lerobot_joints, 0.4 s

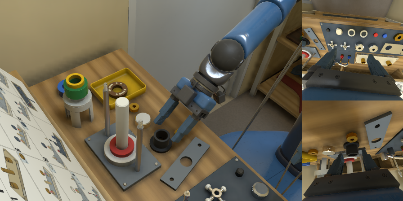R joints -19 0 88 -13 -44 19, 569 -88 51, 71 7 -71, -10 100 0, 56. L joints 1 0 123 0 -107 -1, 466 221 185, 28 0 -96, 0 100 0, 94. Torso joints 757. Base. Camera 916 297 703, -41 -54 -73, -84 54 6
{"right_j1.pos": -18.7, "right_j2.pos": -0.4, "right_j3.pos": 88.0, "right_j4.pos": -13.4, "right_j5.pos": -44.1, "right_j6.pos": 19.0, "right_grip.pos": 60, "left_j1.pos": 1.0, "left_j2.pos": 0.2, "left_j3.pos": 122.6, "left_j4.pos": 0.3, "left_j5.pos": -106.7, "left_j6.pos": -1.0, "left_grip.pos": 100, "t1.pos": 756.6, "forward.pos": 0.0, "left.pos": 0.0, "turn_left.pos": 0.0}

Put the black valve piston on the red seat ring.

{"right_j1.pos": -17.9, "right_j2.pos": 3.5, "right_j3.pos": 79.8, "right_j4.pos": -13.7, "right_j5.pos": -39.7, "right_j6.pos": 19.3, "right_grip.pos": 60, "left_j1.pos": 1.0, "left_j2.pos": 0.1, "left_j3.pos": 122.6, "left_j4.pos": 0.3, "left_j5.pos": -106.8, "left_j6.pos": -1.0, "left_grip.pos": 100, "t1.pos": 756.6, "forward.pos": 0.0, "left.pos": 0.0, "turn_left.pos": 0.0}
